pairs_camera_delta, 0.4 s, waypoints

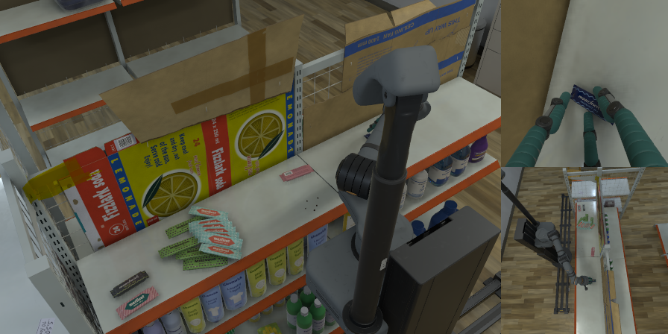R 495 -122 1824, -23 28 93, 97 7 22, 49. Base. Camera 1227, -7 -72 -69

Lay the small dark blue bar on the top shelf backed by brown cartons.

position x=-1 y=-16 z=-19 rotation rx=-0.1 ry=+0.5 rz=+0.8 grip=+9 | base forward=+0 left=+0 turn_left=+0.0
